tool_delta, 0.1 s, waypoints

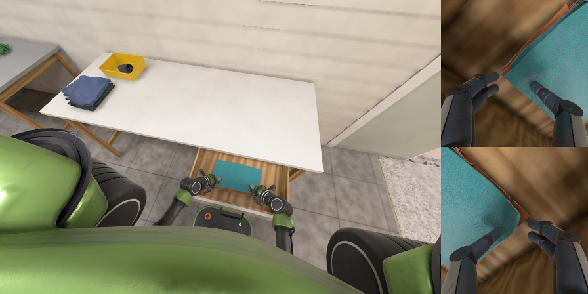R 195 870 165, -9 99 14, 55 17 -82, 43, tips 0 -30 146, 12 30 147, -12 30 147. L -42 871 220, 14 99 9, 84 -17 52, 52, tips 0 35 146, 12 -34 147, -12 -34 147. Base. Camera 1583, 0 88 48, 100 0 0

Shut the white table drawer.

R501496465500500500491t500506500i500495500m500495500 L502502467501500500501t500500500i500500500m500500500 B499500500
